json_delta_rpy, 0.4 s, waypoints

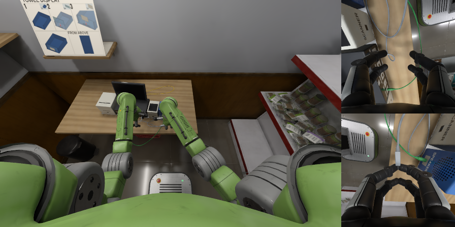R 462 20 102, 9 3 -100, 98 20 9, 0, tips 19 -6 146, 18 7 145, -18 5 145, -18 -4 145. L 489 229 104, 7 0 -100, -96 26 -7, 48, tips 18 32 147, 18 -32 147, -18 -32 147, -18 32 147. Base. Camera 102 1 815, 53 0 -85, 0 -100 0

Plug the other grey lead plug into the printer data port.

{"right": {"position": {"x": -18.5, "y": -2.6, "z": -1.1}, "rotation": {"roll": 1.8, "pitch": 20.1, "yaw": -30.8}, "thumb": {"thumb_x": 0.0, "thumb_y": 25.5, "thumb_z": -15.3}, "index": {"index_x": 0.0, "index_y": -38.5, "index_z": -29.6}, "middle": {"middle_x": 0.0, "middle_y": -35.6, "middle_z": -26.6}, "ring": {"ring_x": 0.0, "ring_y": 35.9, "ring_z": -27.8}}, "left": {"position": {"x": -9.4, "y": -16.2, "z": 5.1}, "rotation": {"roll": -2.3, "pitch": 4.9, "yaw": 37.4}, "thumb": {"thumb_x": 0.0, "thumb_y": -0.1, "thumb_z": 0.0}, "index": {"index_x": 0.0, "index_y": -0.5, "index_z": 0.1}, "middle": {"middle_x": 0.0, "middle_y": -0.6, "middle_z": 0.1}, "ring": {"ring_x": 0.0, "ring_y": -0.3, "ring_z": -0.1}}}
